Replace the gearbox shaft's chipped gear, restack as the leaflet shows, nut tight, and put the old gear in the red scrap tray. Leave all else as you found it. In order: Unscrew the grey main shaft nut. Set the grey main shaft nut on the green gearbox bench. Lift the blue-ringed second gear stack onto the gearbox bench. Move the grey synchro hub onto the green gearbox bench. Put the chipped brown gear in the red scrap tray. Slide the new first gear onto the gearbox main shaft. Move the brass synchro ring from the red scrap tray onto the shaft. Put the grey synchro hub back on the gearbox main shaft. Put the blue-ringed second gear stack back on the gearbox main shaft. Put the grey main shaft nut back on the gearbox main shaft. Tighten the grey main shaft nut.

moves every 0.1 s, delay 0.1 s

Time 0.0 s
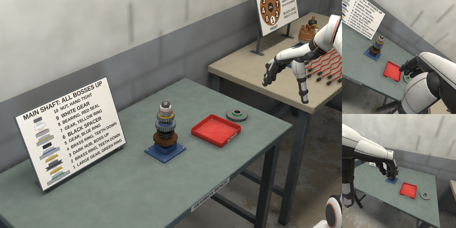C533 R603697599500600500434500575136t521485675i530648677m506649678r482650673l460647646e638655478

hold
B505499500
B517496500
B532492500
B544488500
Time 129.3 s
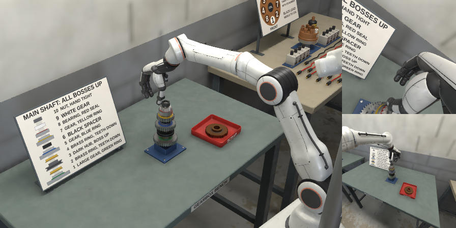C533 R488737655501600500435501576044t525537676i534602678m509603678r486557593l470555585e586671560

R521499502501497501500t494496500
R519499493501497500500t496493501
R514499485500497500500t499491501
R507499481500497500500t501493501
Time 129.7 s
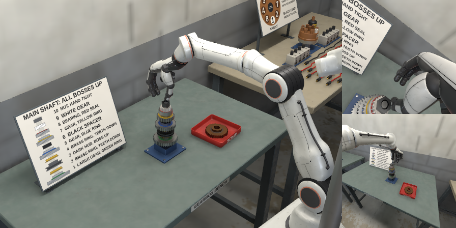C533 R496737655500600500431500572045t516536676i534602678m509603678r486557593l470555585e592667557

R498500479499497500500t504492501
R489500481499498500500t507494501
R483500486499498500500t510499501
R480499494500497500500t511505501
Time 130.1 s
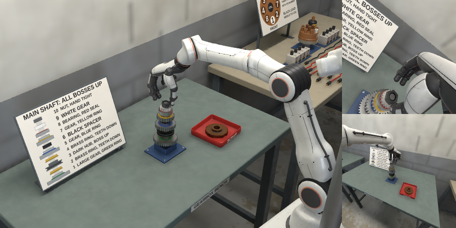C533 R494737648500600500428500569059t515521676i534602678m509603678r486557593l470555585e592666554

R480499505500497500500t509511500
R486499513500497500500t504514499
R494499518500497501500t499514499
R504499519500497501500t496510499
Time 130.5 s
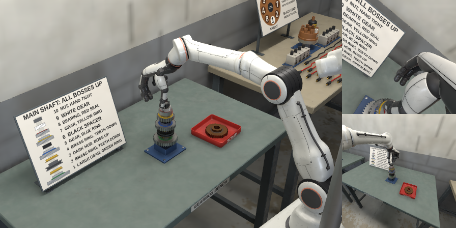C533 R486737650501600500425501566052t529529677i534602678m509603678r486557593l470555585e587671559

R512499516501497501500t493505499
R518499511501497501500t492500500
R520499501500497501500t493496500
R520499494500497500500t494492501
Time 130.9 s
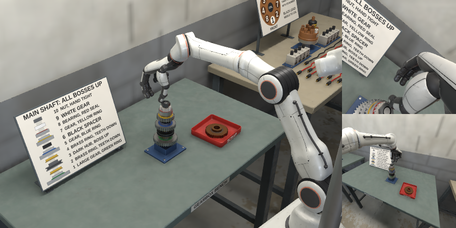C533 R491737655500600500422500563040t523541675i534602678m509603678r486557593l470555585e589670561

R515500485500497500500t497490501
R507500480500497500500t500488502
R498500478499497500500t504489502
R489500480499498500500t508492502
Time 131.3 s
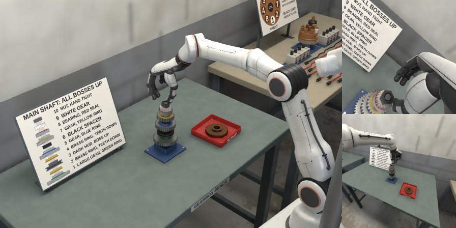C533 R496737650500600501419499559050t513531676i534602678m509603678r486557593l470555585e593666556

R483500486499498500500t510498501
R480500495500497500500t510505500
R481500505500497500500t507510499
R486499512500497500500t503514499
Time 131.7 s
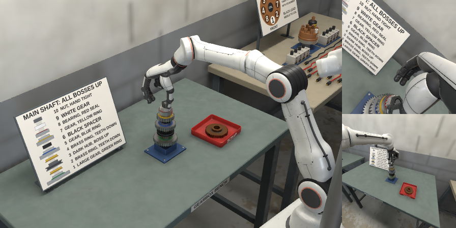C533 R489737646500600500417500556062t525519678i534602678m509603678r486557593l470555585e589669558

R494499518500497501500t498514499
R504499519500497501500t495511499
R513499517501497501500t492505499
R518499510501497501500t492500500
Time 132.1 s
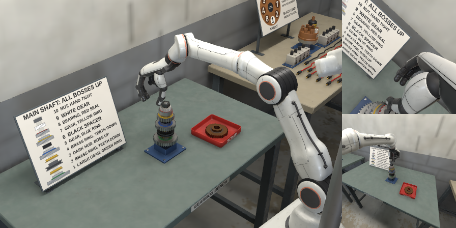C533 R486737652500600499415501552043t528537676i534602678m509603678r486557593l470555585e587673563

R521499502500497500500t493496500
R519500493500497500500t495492501
R515500485500497500500t498489502
R508500479499497500500t501488502
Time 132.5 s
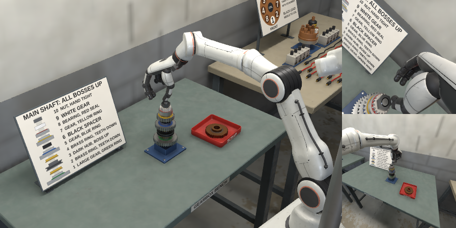C533 R494737653500600501413500549041t517539675i534602678m509603678r486557593l470555585e592669560

R498500478499497500500t505489502
R489500480499497500500t508494501
R483500486t510500501
R480499495500498500500t509507500
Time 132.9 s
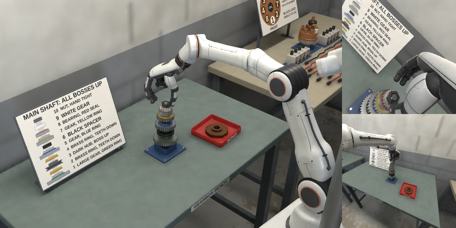C533 R493738645500600500410500544061t517520677i534602678m509603678r486557593l470555585e592668558

R481499504500497500500t506512499
R486499512500497500500t501515499
R494499518500497501500t497514499
R504499520500497501500t494510499
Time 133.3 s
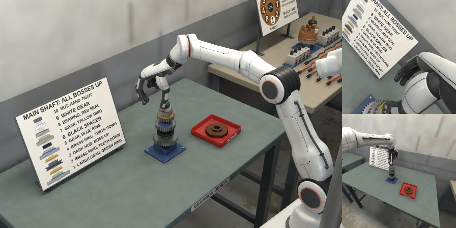C533 R485738647501600500409501541051t529530677i534602678m509603678r486557593l470555585e586673563

R513499517501497501500t492504499
R518499510501496501500t492499500
R521500501500496500500t494495500
R520500493500497500500t496491501
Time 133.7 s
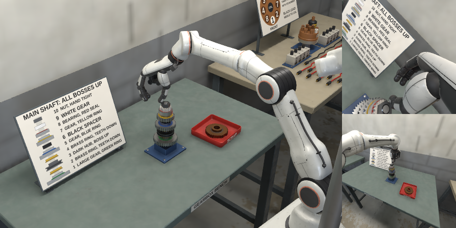C533 R489738653500600500407500536039t521541675i534602678m509603678r486557593l470555585e588673565

R515500485500497500500t499488502
R508500480t503488502
R498500478499498500500t506490502
R489499477499497500500t509496501
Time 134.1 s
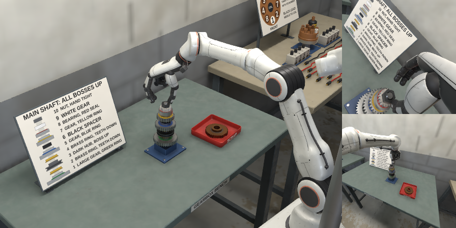C533 R494738648500600501406500533053t513527676i534602678m509603678r486557593l470555585e592669560

R481500476499497500500t510503501
R484499479500497500500t509508500
R501499488500497500500t505510499
R517498498500497500500t500505499
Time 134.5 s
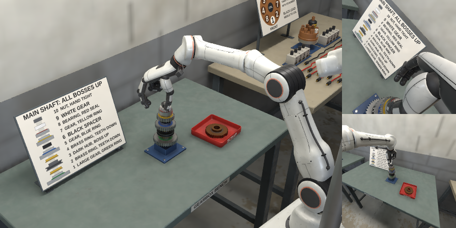C533 R488738639500600501404500528054t524527677i534602678m509603678r486557593l470555585e591668557

R522498506499498500500t497503499
R519498511499498500500
R517499515500497500500
R513498513500497500500
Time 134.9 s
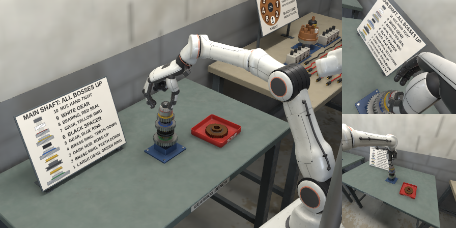C533 R496738642500600500403500524050t522531676i534602678m509603678r486557593l470555585e594667559

hold
R502499501
hold
hold
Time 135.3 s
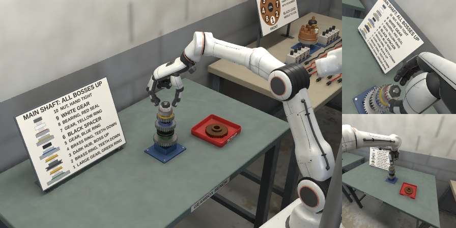C533 R499738645500600500403500523050t522531676i534602678m509603678r486557593l470555585e594668560

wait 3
R501500499
hold
R501499499
hold
R501499499500499500500t500501500i500499500m500498500
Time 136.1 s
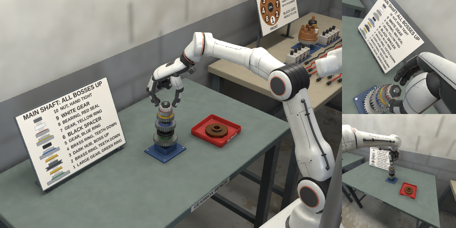C533 R499738645500600500403500523050t522531676i534602678m509603678r486557593l470555585e594668560

R501499499500493500500t500506500i500493500m500492500
R501498498500486500500t500510500i500489500m500488500
R501498499500477500500t499510500i500489500m500488500
R501499499499472500500t499509500i500489500m500490500
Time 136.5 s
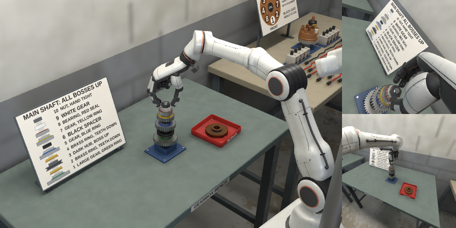C533 R498737644500600501400500502031t522539676i534592678m509591678r486557593l470555585e592671565

R501500500499480501500t500497500i500496500m500495500
Rt500499500i499500500m500499499
R502500498499498500500t502516496i498494498m499493497r500500499l500501498
Rt503534489i497485495m499484493r500500496l501500496
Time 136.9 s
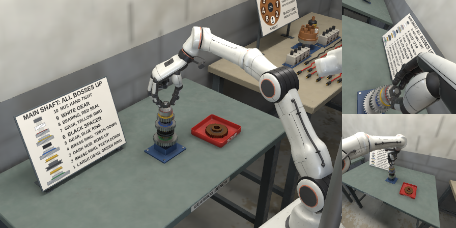C533 R498737644500600501401500484027t521540676i533589678m509589678r486557593l470555585e590676570

Rt505547481i497477491m499477489l501501496
R501499499t505545481r500500496l501501496
Rt506545481i496476491m499476489r500500496l501501496
R501499498500501500500r500501496
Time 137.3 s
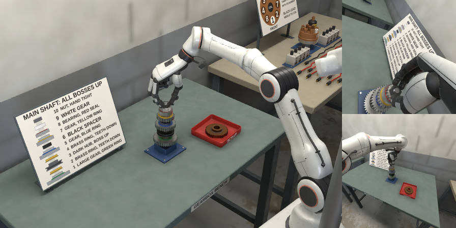C533 R499738644500600500401500483023t521543676i534587677m510588678r486557588l470556579e590676570

R501499498500508500500t506544482r500501496l500501497
R501499498499515500500t506542483i496478492m498477489r500501496l500501497
R501499498499522500500t506539485i496480493m498478490r500501496l500501497
R501499498500526500500t507537486i497481493m498479490r500501496l500501497
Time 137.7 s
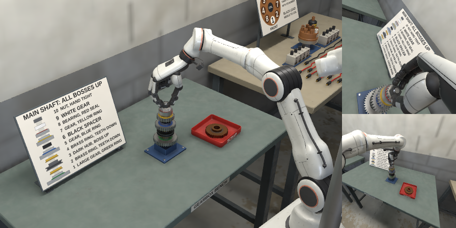C533 R499738644500600499400500503023t519543676i534587678m510588678r486558583l470558575e592671565

R501499498501529500500t507535487i497482494m498480491l500501497
R501499498501531500500t508534488i497483494m498481491r499502498l500501498
R500499498501530500500t509532489m498481492
R500499498501529499500i496484494m498482492r499502499l500501499
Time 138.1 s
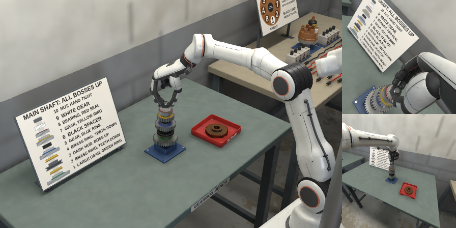C533 R499738644500600499411500545022t516543675i534586678m509588678r486560580l469559573e596665555

R500499499501525499500t511531490
R500499499501521500500t513530490i497485495
R501499499501513500500t513531489
Rt515532489
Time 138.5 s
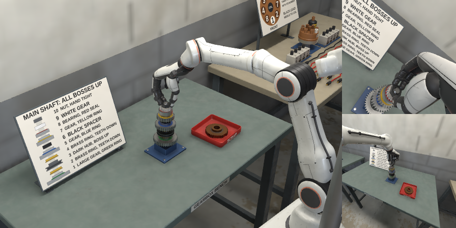C533 R499738644500600499427500569022t514543675i535586677m508587678r485561580l469560572e596663551

Rt516532489i496484494
hold
Rt514526492i497487496m500486494
Rt505510498i499495499m500494498
Rt500499500i500501500m500501500
R500499499500501500500t500499500i500501500
Rt501499500i500502500m500502500
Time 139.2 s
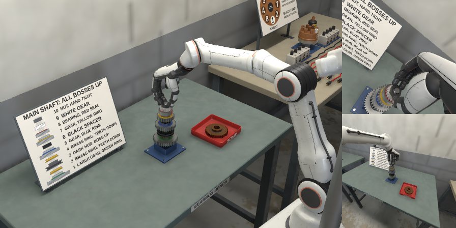C533 R499738644500600500428500569025t514542676i535587678m508588678r485561580l469560572e596663550

R501499499t501498500i500502500m500502500
Rt502496500i500506500m500506500r500499501l500499501
R501499499t505489500i499511500m500512499r500500505l501498505
R501498499t506485501i499516500m500516500r500498505l501498504
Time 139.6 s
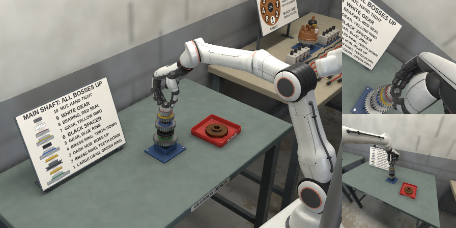C533 R498738644500600500428500569032t515538676i535592678m508593678r486560580l468559573e596663550

R501492500t505483501i499518500m501517500r500500507l501498507
R502484500t503484500i500518500m501517500r500498507l500500505
R504479499t501483500i500518500m500517500r500498507l500501504
R506477497t501485500i500516500m500516500r500498505l501500502
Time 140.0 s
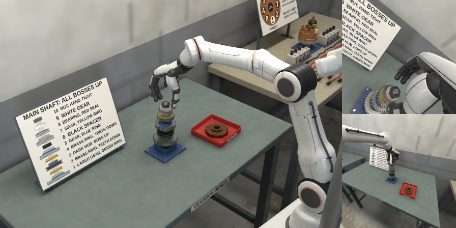C533 R499733644500600500428500569074t521518676i534614678m509614678r486558589l469557580e597662550

R514474494m500510500r500500503l501500502
R523471491r500500502
R533466487l500499502
R538466485
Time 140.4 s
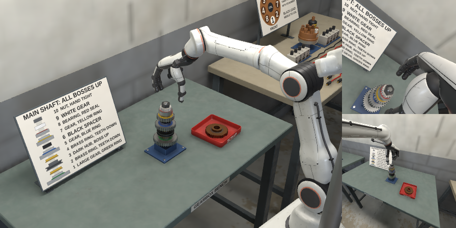C533 R506722641500600500428500569099t521506676i534627678m509627678r486557593l469557583e604659543

R536471486
R532476487l501499501
R524483490
R518488493
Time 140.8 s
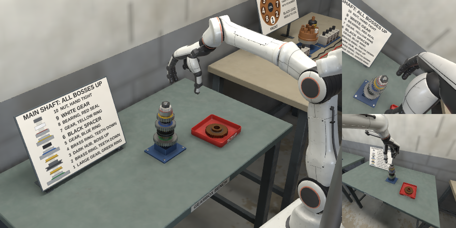C533 R520710635499600501428499569100t521506676i534627678m509627678r486557594l469556584e613655535

R510494496
hold
hold
hold
